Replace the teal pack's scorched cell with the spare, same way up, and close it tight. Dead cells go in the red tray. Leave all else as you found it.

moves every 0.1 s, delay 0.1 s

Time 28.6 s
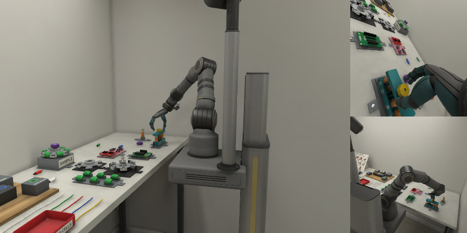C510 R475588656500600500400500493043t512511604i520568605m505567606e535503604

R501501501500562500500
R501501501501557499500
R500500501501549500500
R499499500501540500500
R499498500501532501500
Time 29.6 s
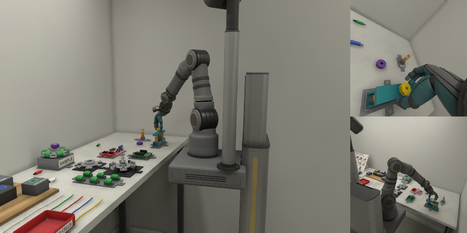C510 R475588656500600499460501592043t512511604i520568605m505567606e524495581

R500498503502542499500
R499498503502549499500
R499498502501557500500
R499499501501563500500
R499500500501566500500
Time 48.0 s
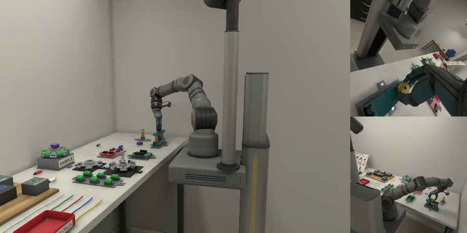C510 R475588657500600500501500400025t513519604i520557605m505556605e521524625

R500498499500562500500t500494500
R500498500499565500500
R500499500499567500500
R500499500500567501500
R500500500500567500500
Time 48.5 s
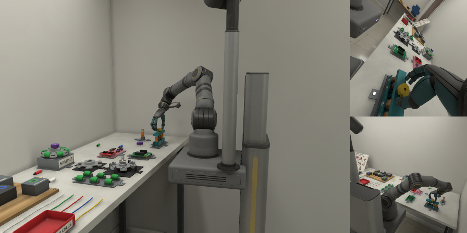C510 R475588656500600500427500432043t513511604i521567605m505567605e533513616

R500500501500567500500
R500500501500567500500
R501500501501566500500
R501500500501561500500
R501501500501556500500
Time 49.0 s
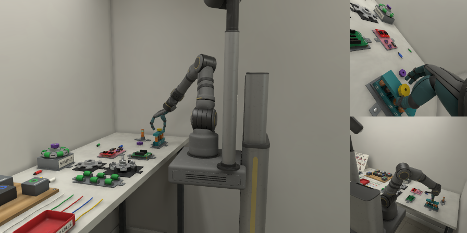C510 R475587656500600499405501531043t513511604i520567605m505567605e531497592

R501500501500549500500
R499499501501540500500
R498498501501533501500
R498499500501528501500
R498499500500527501500
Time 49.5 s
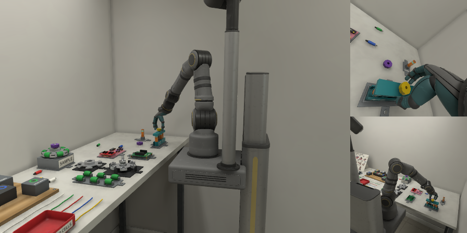C510 R476588656501600500438501579043t513511604i521567605m505567605e526495583

R499499500500528501500
R499499501500533500500e488500495
R500499502501537500500
R499499502501541500500
R499498502501549500500
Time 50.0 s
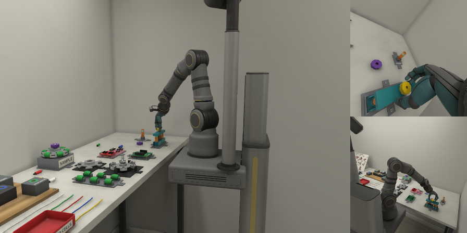C510 R475588656500600498476502597043t513511604i520567605m505567605e522495581

R499499502501558499500
R499499501501564499500
R499500500501566499500
R499500499501566500500
R500501499500566500500
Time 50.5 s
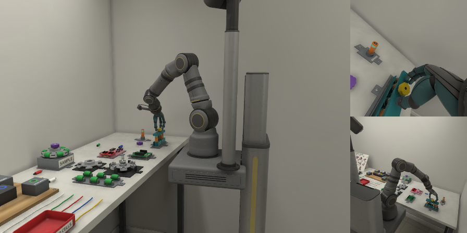C510 R475587657500600500554500584043t513511604i520567605m505567605e510499586

R500501499500567499500
R500501499499567499500
R500501500499566499500
R500500500499565500500
R499500500500558500500
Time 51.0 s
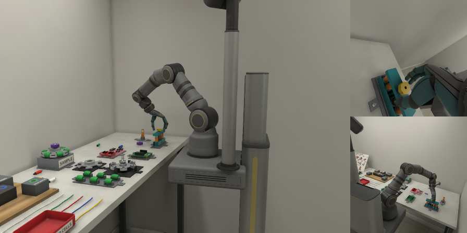C510 R475588657500600500600500503043t513511604i520567605m505567605e496511597

R500500500500548500500
R500500500500531500500
R500500500
hold
hold
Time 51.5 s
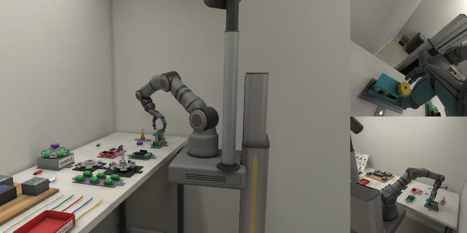C510 R475588657500600500583500444043t513511604i520567605m505567605e493520606

hold
R500500500500499500500t500504500i499497500m500497500
Rt500506500i499495500m500495500
R500499500500498500500t500506500i500495500m500495500
R500499500500498500500t500505500i500495500m500495500
R500500500500497500500t500504500i500495500m500495500
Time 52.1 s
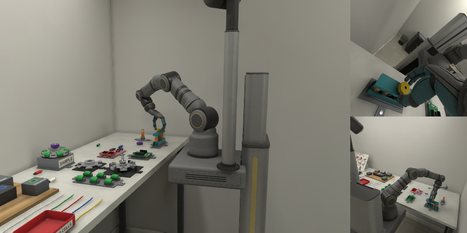C510 R475588657500600500583500445033t513517604i520562605m505562605e493520606

Rt500504500i500495500m500495500
R500500500500498500500t500504500i500495500m500495500
R500499500500496500500t500504500i500495500m500495500
R500499500500488500500t500504500i500497500m500495500
R499500500500477500500t500501500i500499500m500499500
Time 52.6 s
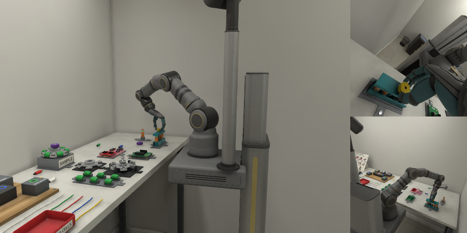C510 R475588657500600500586500448022t513521605i520556606m505555606e493519605

R499500500500461500500t500508498i499495498m500497498e505482483
R500500500500447500500t501515496i499492498m500494497
R500499500500438500500t501519494i499490497m500492496
R500499500500435500500
R499499500500434499500t501519494i499489497m500491497
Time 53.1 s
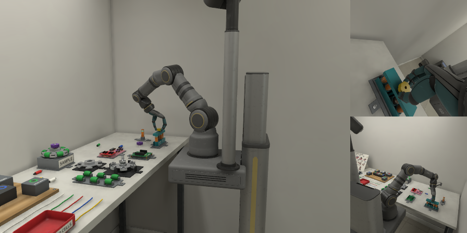C510 R475588657500600500599500510019t513523604i520556605m505554605e495511598

R499499500500434500500
R499499500500434500500i498489497m500492497
R499499499500434500500
R499499499500434500500
R499500499500435500500
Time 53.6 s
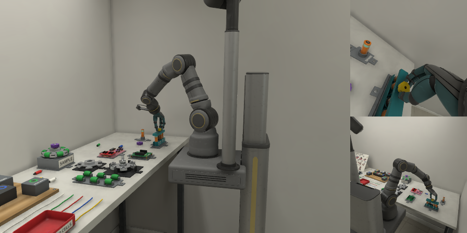C510 R475588657500600500550500587019t513523604i520555605m505553605e509499586

R499499499500441501500
R499500499500449501500
R499500498500455501500
R499500499500462500500
R499500500501468500500
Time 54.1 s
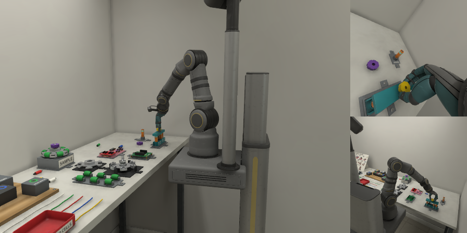C510 R475588656500600499468501595019t512523604i520556606m505554605e522495580

R499500501501473500500
R499501501500475500500
R499500501500476500500
R499500500500472500500e510502513
R498500500500465500500
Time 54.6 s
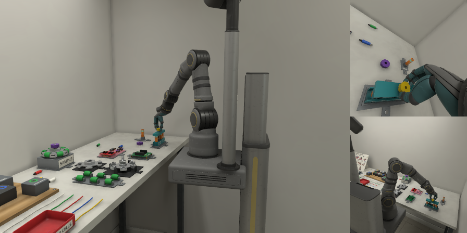C510 R476588657501600500439501579019t512523604i520556606m505554605e525495582

R498499500500458501500
R498499500500450501500
R498499499499443501500
R498500500500437501500
R499500500500435501500
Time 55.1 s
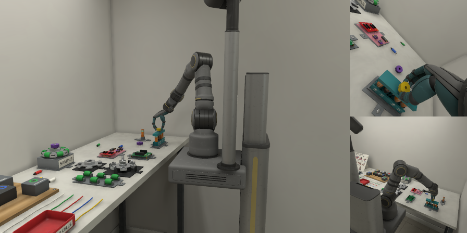C510 R475588656501600500403501525019t512523604i520555606m505554605e529497592

R500500500500434500500
R500500500500434500500
R500500500500434500500t504518494
R501500500499434500500
R500500499499439499500
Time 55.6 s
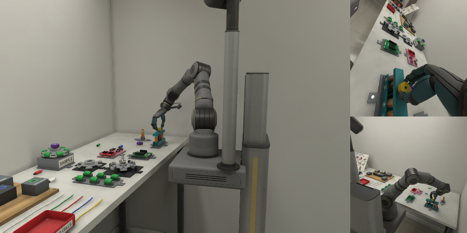C510 R475588657499600501423500436019t513523604i520555606m505554605e529508612

R500500499500447499500
R500500499500462499500
R500498499
R500497500
R500496500500498500500
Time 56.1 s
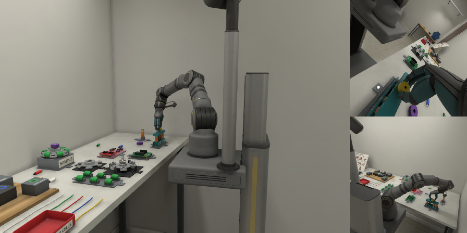C510 R475587657500600500474500404019t514523604i520555606m505553605e522519621

R500497500
hold
hold
hold
R499492500
R498485499500501500500
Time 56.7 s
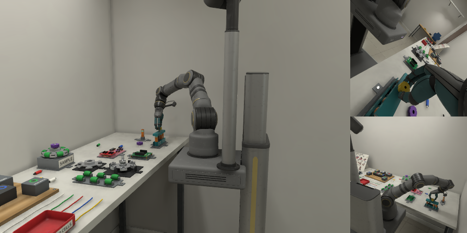C510 R475587657500600500475500403019t514523604i520555606m505553605e522519621

R495484496500505500500
R490490493500510500500
R485496489500516500500
R481499486500520500500
R478500484500522500500
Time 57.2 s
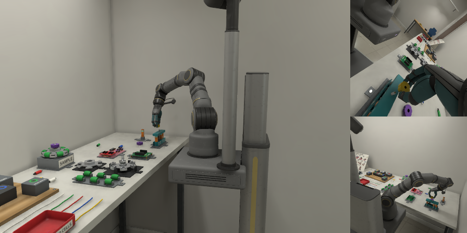C510 R472582654500600500463500407019t514523604i520555606m505553605e522516619

R477501484500523500500
R476502483500524500500
R476502484500524500500
R477502483500524500500
R477502483500524500500
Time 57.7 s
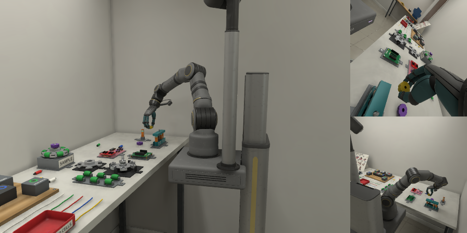C510 R462583647500600500434500425019t514523604i520555606m505553605e523510612

R477502483500525500500
R477501484500525500500t501519494
R477501484500524500500
R476502484500524501500
R476505483500524501500
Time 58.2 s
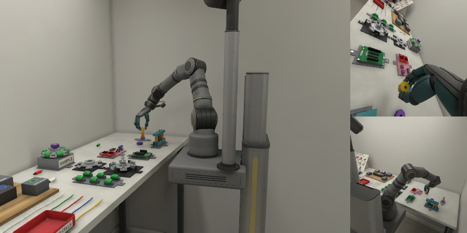C510 R453584640501600500412501452019t513523604i520555606m505553605e522504605

R478510484500523500500
R483522487500518500500
R488534491500512500500
R493542496500507500500
R497544498
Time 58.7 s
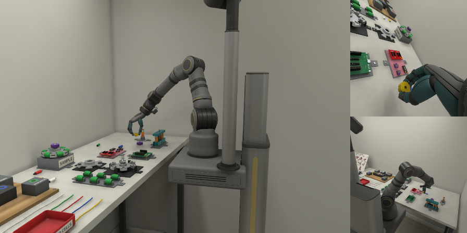C510 R445592635500600500403500477019t513523604i520555606m505553605e520502601

R499541499
R500536499
R500527500
R500519500
R499510500
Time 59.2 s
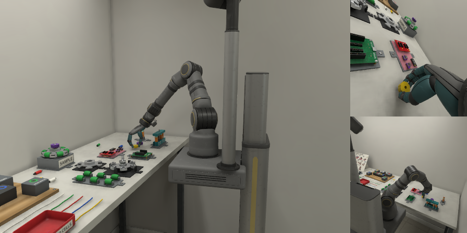C510 R445607634501600500402500479019t513523604i520555606m505553605e518508609

hold
hold
R500500500
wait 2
Rt501510498i499494499m500496499
Rt500499500i500499500m500499500
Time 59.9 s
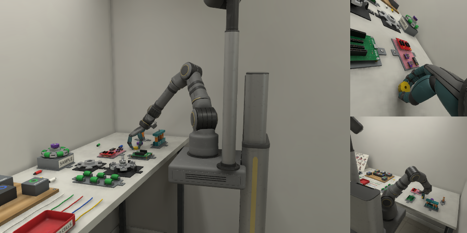C510 R445609634500600500402500479019t513523604i520555606m505553605e518509611

Ri500501500m500501500
Rt500499500i500502500m500502500
Rt500499500i500503500m500503500
Rt500498500i500503500m500503500
Rt500492500i500508500m500509500
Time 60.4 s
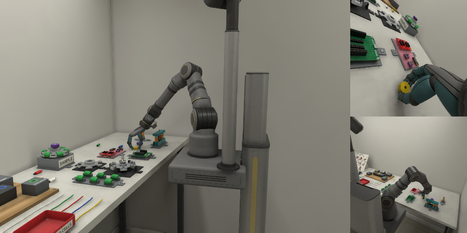C510 R445609634500600500402500479025t513520605i520558606m505556605e518509611

Rt500490500i500510500m500512500
hold
hold
hold
hold
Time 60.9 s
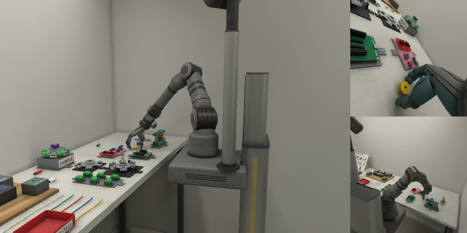C510 R445609634500600500402500479046t513510605i520568606m506569605e518509611

R500499501
hold
R500493500500501500500
R499485500500503500500
R499473500500505500500
R499463500500507500500
R500456500500508500500
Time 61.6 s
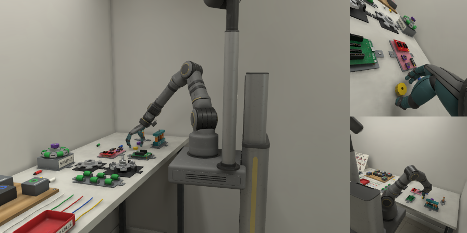C510 R445605635500600500402500482046t513510605i520569606m506569605e518507608

R500453499500509500500
R503453502500510500500
R508454506500511500500
R519461514500513500500
R531472522500514500500
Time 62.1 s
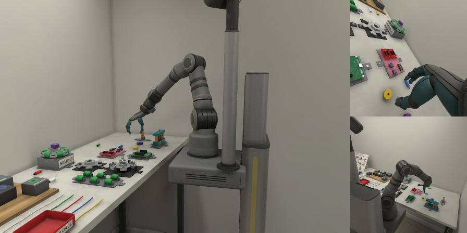C510 R446586635500600500400500495046t513510605i520569606m506569605e521499594

R541484530500514500500
R546492534500514500500
R548497536500514500500
R548499535500514500500
R543504531500512500500
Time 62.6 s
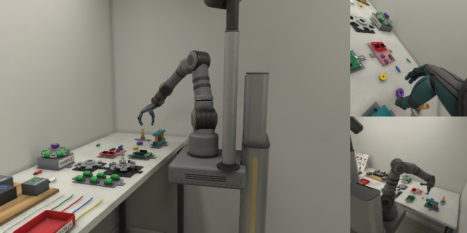C510 R461578647500600500401500515046t513510605i520569606m506569605e526496587

R534512524500509500500
R522520516500506499500
R512524509500503499500
R504521504
R501513501
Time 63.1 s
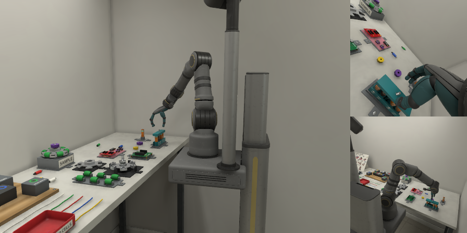C510 R475584656500600500404500527046t513510605i520569606m506569605e528497591

hold
hold
hold
hold
R499505501
R500511501e504503509
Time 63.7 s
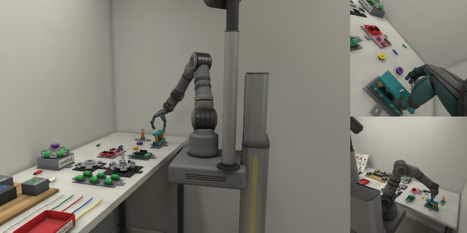C510 R475587656500600500404500527046t513510605i520569606m506569605e528497592

R500515501
R500516501
R500511500
hold
hold
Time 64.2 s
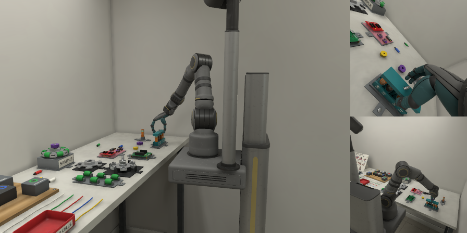C510 R475592657500600500404500527046t513510605i520569606m506569605e529499596

R499500500
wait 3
Rt500504500i500497500m500497500
Rt500506500i500495500m500495500
Rt500506500m500495500
Rt500505500i500494500m500495500
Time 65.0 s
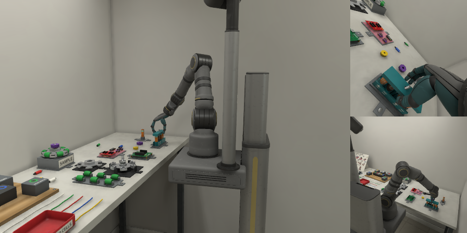C510 R475592657500600500404500527039t513514605i520565606m506565605e529499596

Rt500504500i500493500m500495500
Rt500504500i500493500m500495500
Rt500504500i500493500m500495500
Rt500500499i500498499m500495500
Rm500497500
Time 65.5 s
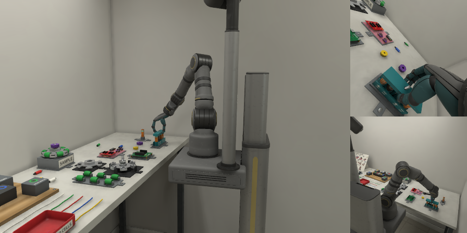C510 R475592657500600500404500527027t513518605i521558606m506558606e529499596

Rt500508499i499494499m500498499
Rt501515497i499491498m500496498
Rt501519495i498489497m500494497
Rm499493497
R500496500t502517496
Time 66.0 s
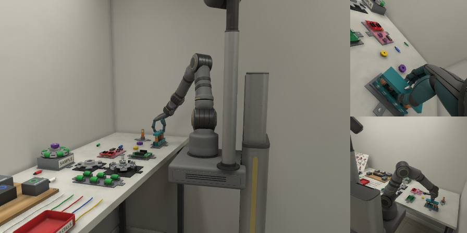C510 R475592657500600500404500527025t512519604i520556606m506557605e529499596

R499491500
R499486500
R499482500
R500479500
R500479500
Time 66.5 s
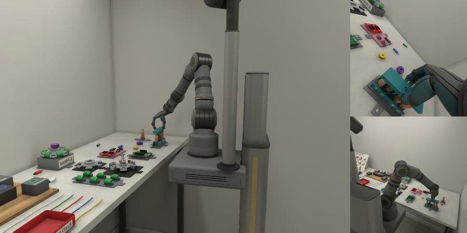C510 R475588657500600500404500527025t512519604i520556605m505557605e529498594

R500484500
hold
hold
hold
hold
R488497503
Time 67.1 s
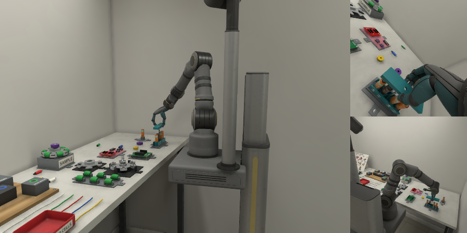C510 R475583657500600500404500527025t512519604i520556605m505557605e528497590

R476495506499501500500
R459496510
R448498513499501500500
R440501515499501500500
R436502515499501500500
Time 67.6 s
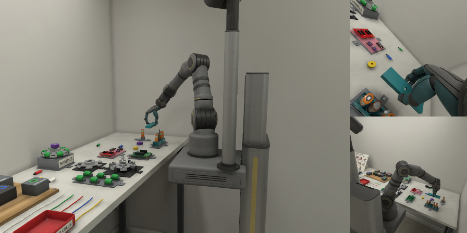C510 R462582660501600499404501528025t512519604i520556605m505557605e526499596

R436502515499501500500
R436503515499501500500
R439508514
R445516513499501500500
R459528509
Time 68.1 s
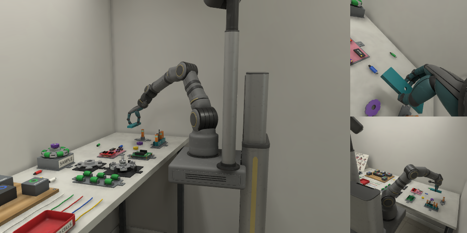C510 R434585666501600496404502529025t512519604i520556605m505557605e509511609

R473538506
R487544504
R494546502
R498542501
R500537500
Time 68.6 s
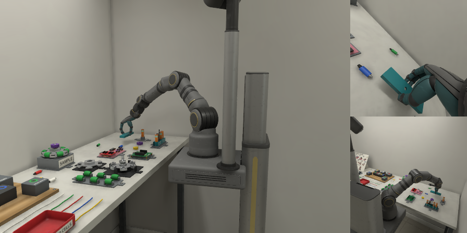C510 R427600668501600496405503530025t512519604i520556605m505557605e504519614

R501528500
R500520499t501518495m500494498
R500511499
hold
hold
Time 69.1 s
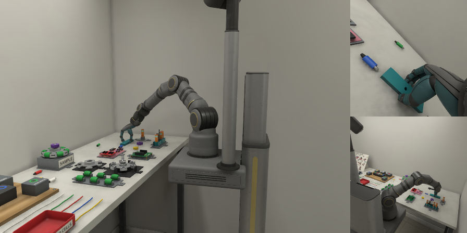C510 R427610668501600496405502530025t512519604i520556605m505557605e502524618

hold
Rt501509498i500495499m500497499
R500501500t501500500i500500501m500499500
Rt500499500i500501500m500501500
Rt500499500i500502500m500502500
Rt500499500i500503500m500503500
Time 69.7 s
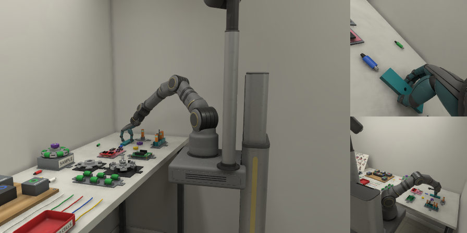C510 R427610668501600496405502530028t511516604i520556606m505558605e503524618

Rt500498500i500504500m500503500
Rt501493500i500513500m500510500
Rt501492500i500517500m500513501
Rt501495500i500516499m500513500
Ri500511499m500510500
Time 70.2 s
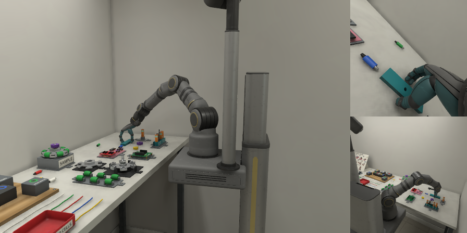C510 R427610668501600496405502530046t512510605i520569605m505567605e503524618

Ri500501500m500508500
Ri500496501
Ri500494501m501503501
R500500500
R500494500m501500501
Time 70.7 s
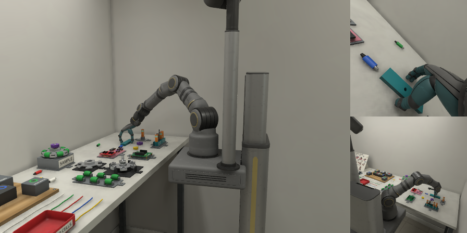C510 R427610668501600497405502530051t512509604i520571606m505574605e503524618

R500484500
R500471500501500500500m500497501
R500460500m499496500
R500454499502500500500m499496500
R501451499502500500500
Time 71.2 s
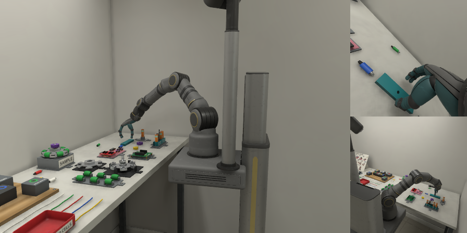C510 R427600668501600497405502530050t512509604i520570606m505572605e503521615

R507453497
R518456494501500501500
R530465490
R542475486501499500500
R549485483
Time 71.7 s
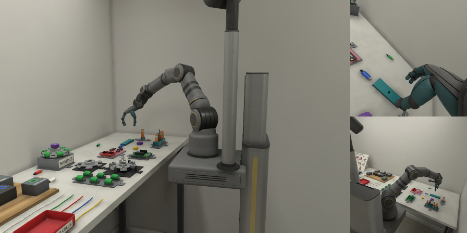C510 R434582666500600500405500530049t512509604i520570606m505570605e509510608

R554493481
R555498480
R556500480499499500500
R555500481
R553500482
